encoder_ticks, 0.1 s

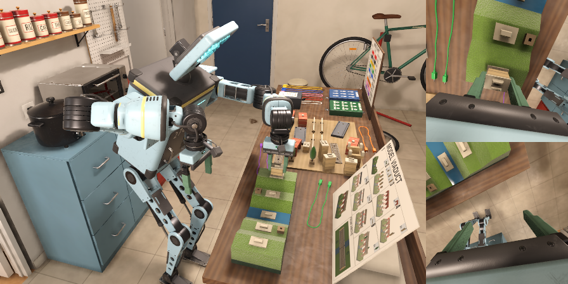R joints 8 122 26 116 119 -81 36, 411 -369 216, 0 0 -100, 0 -100 0, 110. L joints 115 -1 -81 63 84 -97 -16, 559 -40 105, 0 0 -100, -98 -18 0, 46. Torso joints 405. Base. Camera 870 -1030 788, -45 75 -48, 87 49 -5
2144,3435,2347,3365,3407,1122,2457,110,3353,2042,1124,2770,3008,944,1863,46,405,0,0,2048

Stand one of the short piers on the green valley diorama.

2144,3435,2347,3366,3407,1122,2458,110,3348,2043,1122,2772,3004,948,1863,36,405,0,0,2048
